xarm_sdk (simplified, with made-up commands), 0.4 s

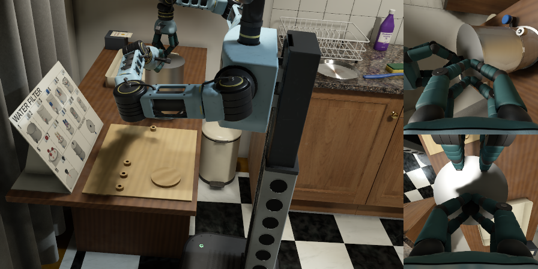R 376 -344 1073, 0 0 -100, 99 -12 0, 0, tips 20 -6 130, 19 9 131, -19 9 130, -19 -10 130. L 388 -268 1061, -14 -87 -47, 7 47 -88, 0, tips 19 5 130, 19 -5 131, -19 -5 131, -19 5 131. Base. Camera 55 1160 1681, 8 -84 -54, -99 -14 7
right.set_servo_cartesian([376.3, -343.8, 1073.2, -179.8, -0.1, 82.9])
right.set_gripper_position(0)
right.move_thumb(20.2, -5.7, 130.2)
right.move_index(18.6, 8.6, 130.7)
right.move_middle(-18.6, 8.9, 130.2)
right.move_ring(-18.6, -10.3, 130.1)
left.set_servo_cartesian([388.0, -268.5, 1061.4, -118.1, -0.1, 170.8])
left.set_gripper_position(0)
left.move_thumb(18.9, 4.8, 130.0)
left.move_index(18.6, -5.1, 130.6)
left.move_middle(-18.6, -4.8, 131.5)
left.move_ring(-18.6, 5.0, 131.0)
base.move(0.0, 0.0, 0.0)

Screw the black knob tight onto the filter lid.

right.set_servo_cartesian([376.0, -343.7, 1072.5, -179.9, 0.1, 18.7])
right.move_thumb(18.3, 2.0, 126.5)
right.move_index(18.6, -4.2, 124.8)
right.move_middle(-18.6, -1.9, 125.3)
right.move_ring(-18.6, 0.3, 125.2)
left.set_servo_cartesian([388.1, -273.1, 1051.8, -118.1, 0.0, 170.9])
left.move_thumb(18.9, -4.9, 126.2)
left.move_index(18.6, 10.7, 122.8)
left.move_middle(-18.6, 12.1, 122.5)
left.move_ring(-18.6, -10.6, 123.2)
base.move(-0.2, -0.1, 0.0)
